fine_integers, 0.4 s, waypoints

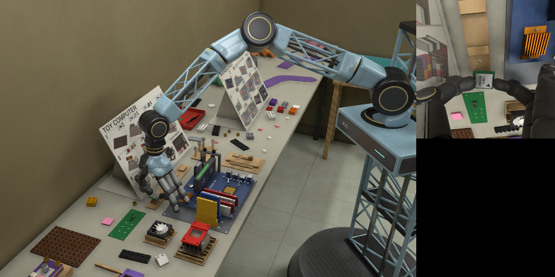R 867 -115 25, 3 7 -100, -67 74 3, 30, tips 0 -30 158, 30 110 169, 0 23 160, -30 104 172. Camera 1098 1171 1015, -27 -82 -50, -95 30 1
86665,-11518,2544,-11041,28867,867,2982,0,-2987,15827,3034,11020,16881,0,2325,15972,-3034,10390,17156

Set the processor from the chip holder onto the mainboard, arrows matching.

86686,-11628,3774,-11064,28856,827,1497,0,-2571,15686,3034,11170,16739,0,1762,15777,-3034,10322,17192
